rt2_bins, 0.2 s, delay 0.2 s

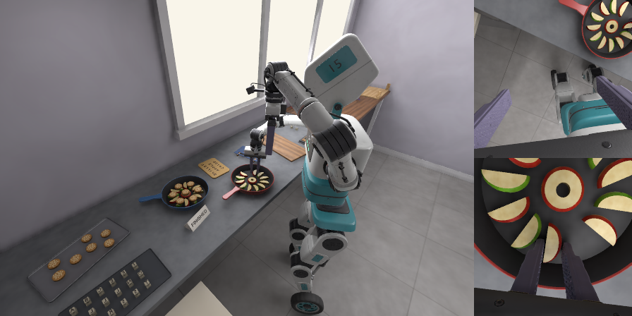R 400 -170 881, 0 0 -100, 100 -5 0, 27. L 325 164 1294, 0 0 -100, 0 -100 0, 128. Base. Camera 328 895 1718, 14 -81 -57, -99 -17 0

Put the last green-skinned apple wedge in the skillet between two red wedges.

0 128 121 149 128 128 125 201 128 128 128 128 128 128 0 128 128 128
